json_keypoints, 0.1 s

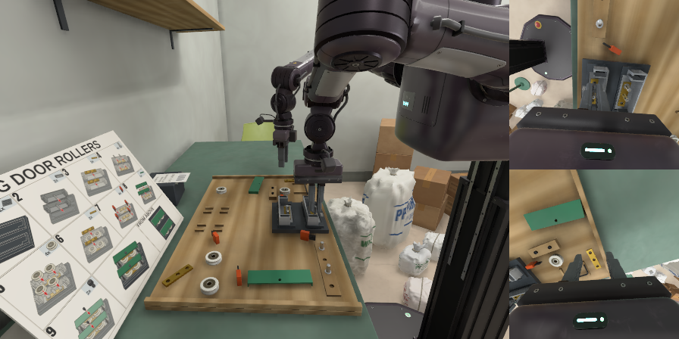R 425 -269 903, 0 0 -100, -26 -97 0, 45. L 354 23 884, 0 0 -100, 100 0 0, 6. Base. Camera 459 624 1221, 7 -93 -36, -100 -7 -4
{"right": {"points": [425.7, -269.4, 1022.6, 433.8, -237.7, 902.6, 416.9, -300.8, 902.6]}, "left": {"points": [354.1, 22.2, 1003.8, 367.0, 22.7, 883.8, 340.5, 22.6, 883.9]}, "base": [0.0, 0.0, 0.000]}

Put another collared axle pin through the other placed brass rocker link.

{"right": {"points": [425.7, -269.3, 1022.6, 433.8, -237.6, 902.6, 416.9, -300.7, 902.6]}, "left": {"points": [354.5, 22.6, 998.3, 364.5, 23.1, 878.3, 344.0, 23.1, 878.3]}}
